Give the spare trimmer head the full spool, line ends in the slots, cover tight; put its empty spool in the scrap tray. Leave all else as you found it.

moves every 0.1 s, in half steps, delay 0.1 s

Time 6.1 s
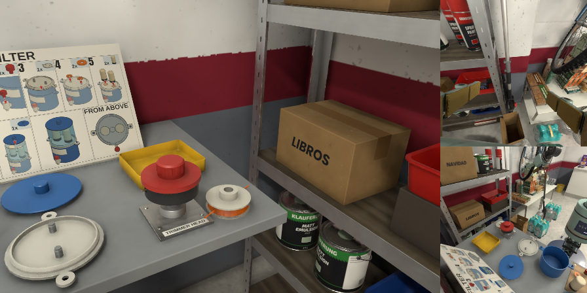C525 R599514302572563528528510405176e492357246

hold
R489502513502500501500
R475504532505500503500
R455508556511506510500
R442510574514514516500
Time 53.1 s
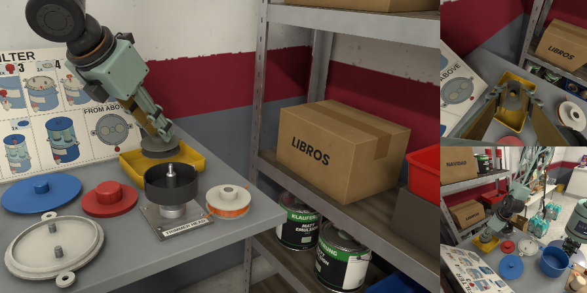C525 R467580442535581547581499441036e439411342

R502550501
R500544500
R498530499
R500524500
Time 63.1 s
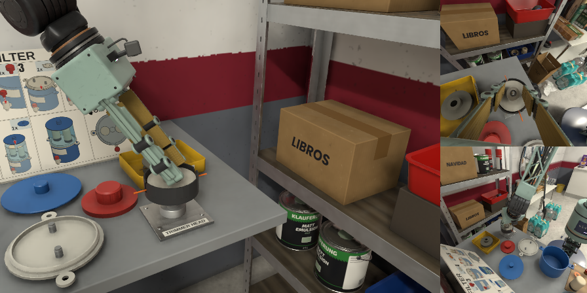C525 R479579398556583502503500400052e436405338

R479472506501500503500
R461486512500500509514
R438498517497500521500
R423500520498500532500
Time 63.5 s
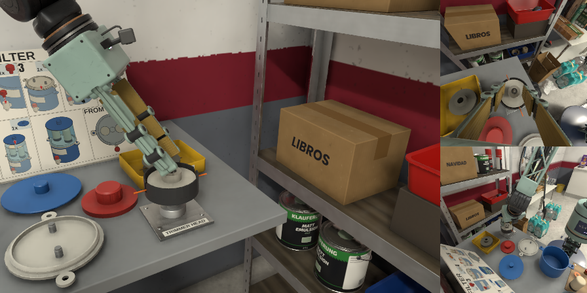C525 R474574399553585502503500400052e434402335

R417502524499500539500
R417506524499500544500
R422522522499500547500
R430536521499500547500
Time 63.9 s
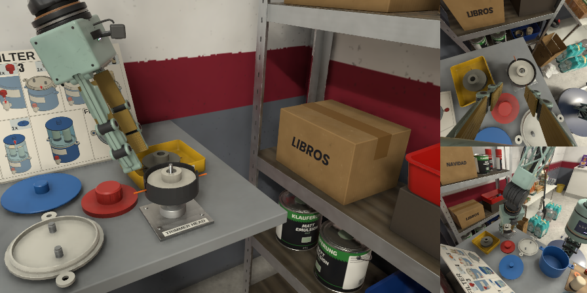C525 R457575404530596500503499400066e437400333

R447552517499500542500
R465558512499500538500
R484554505500500527500
R493544501501500516500
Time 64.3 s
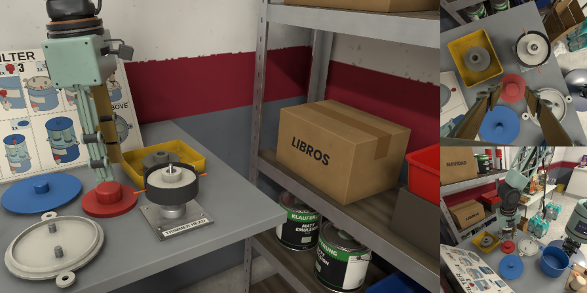C525 R447585407505600499503499400066e443406339

R496524500
hold
R500500500
hold
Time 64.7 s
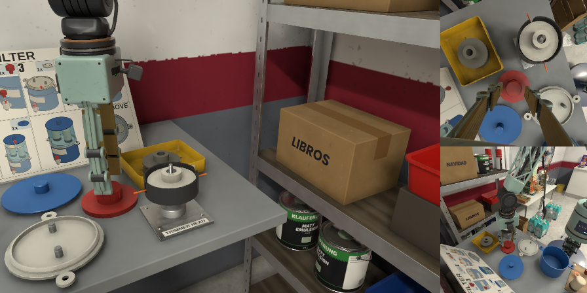C525 R446590407501600499503499400066e445408340

R500504500
R500516500
R500530500
R500536500502500501500
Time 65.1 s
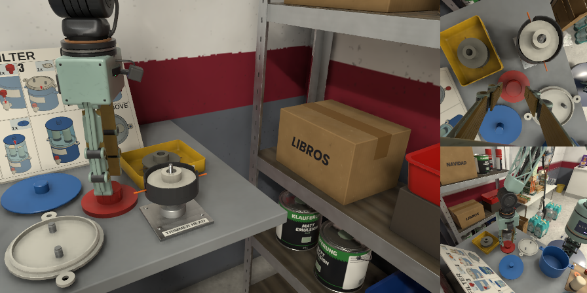C525 R446592407501600500503500400066e445410342

R498532499
R501520498
hold
R500498500
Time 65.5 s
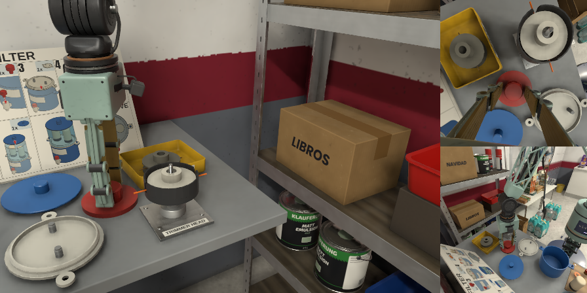C525 R446598407500600500503500400066e445413344

R499498502500500500473
hold
R500500500
hold
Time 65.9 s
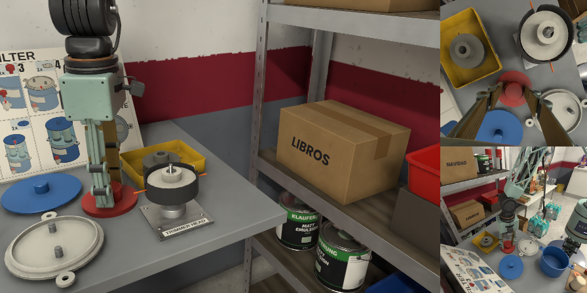C525 R446597407500600500504500400059e445413344

hold
hold
hold
hold
R500474500
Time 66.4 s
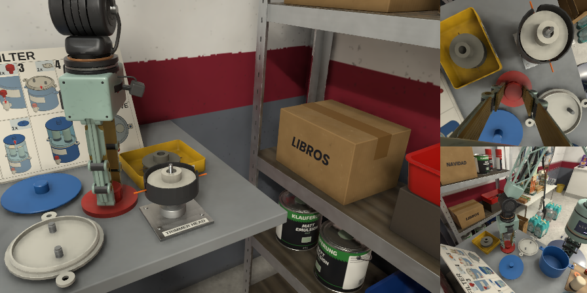C525 R446597407500600500503500400051e445413344

R500448500500498500500
R501416498500488500500
R500406500500476500500
R503398499497462501500
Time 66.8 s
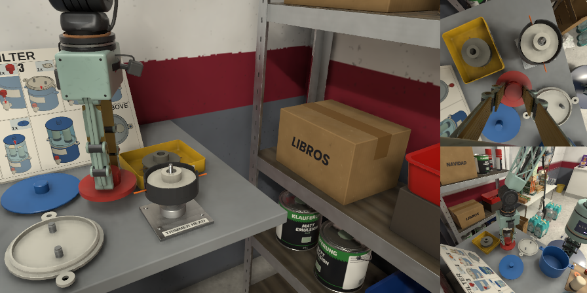C525 R446583407500600501512501401051e445403336

R509400500497454501500
R525420494497454501500
R544442488498458499500
R566470483498456499500
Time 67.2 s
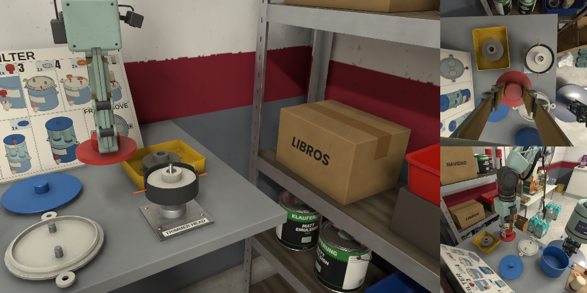C525 R451565406500600501543501410051e448392326

R584488479498452499500
R594500477498450499500
R593500474500452500500
R583504476499462497500
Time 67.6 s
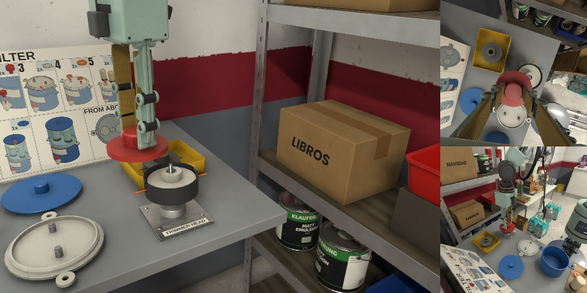C525 R469564401499600500572501430051e459390323

R570512481499472497500
R546528489499484497500
R525538494499492497500
R507542499
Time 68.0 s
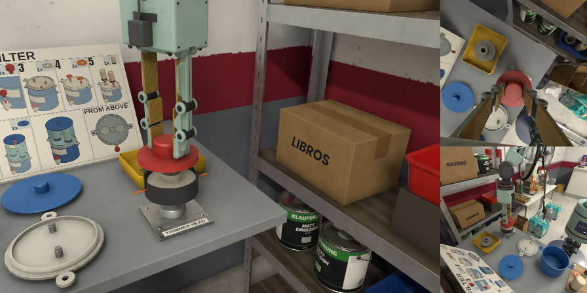C525 R480569398499600500581501441051e466393325

R503538499
R500522500
hold
hold
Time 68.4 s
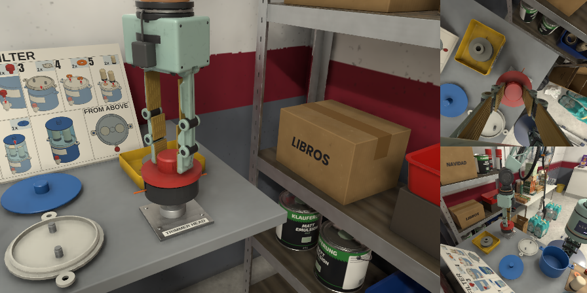C525 R480574398500600500581500441051e466396328

hold
hold
R499502502
R498506504
R497508501
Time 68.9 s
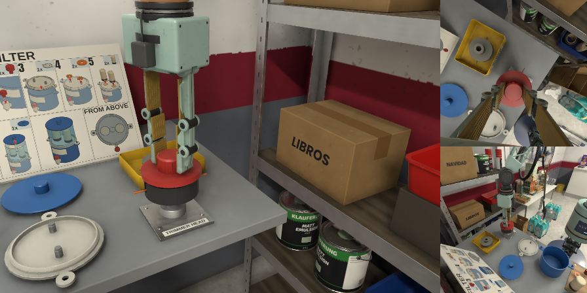C525 R480574398500600500581500441051e466396328

R498508499
R500506500
R502508501
hold
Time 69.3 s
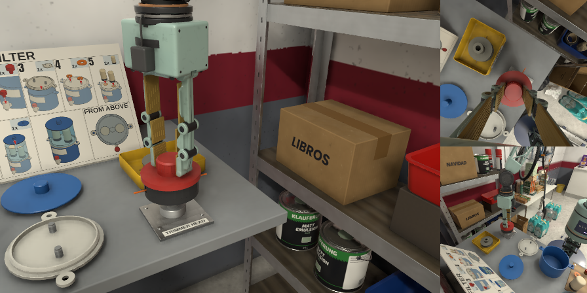C525 R480576398500600500581500441051e466397329

hold
R500502500500534500500
R500502500500568500500
R500502500500584500500
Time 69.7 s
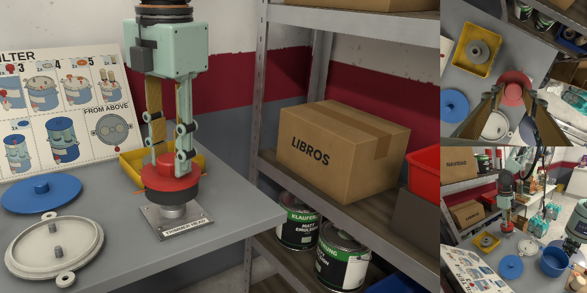C525 R480576398500600500565500424051e467397329

R500502500500584500500
R499502502500584500500
R499502502500584500500
R499502502500586500500
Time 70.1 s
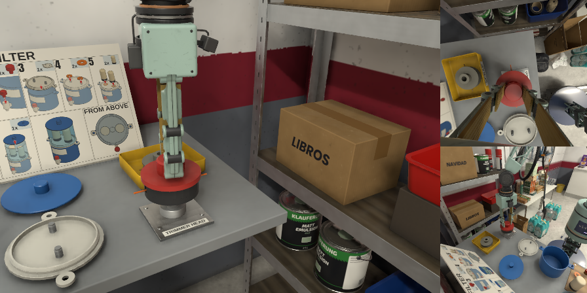C525 R480576398500600500510500400051e467397329

R499502502500586500500
R498502504500584500500
R498502504500584500500
R500502504500584500500
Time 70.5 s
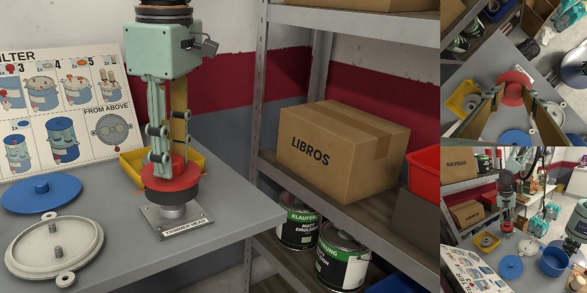C525 R480576398500600500451500413051e466397329

R500502504500584500500
R500502504502586501500
R500502504502586501500
R500502504502584501500
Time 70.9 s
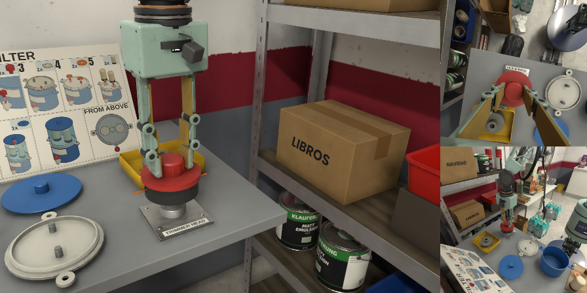C525 R480576398500600500410500457051e466397329

R501502507502584501500
R501502507502586501500
R501502507502586501500
R502502505502584501500
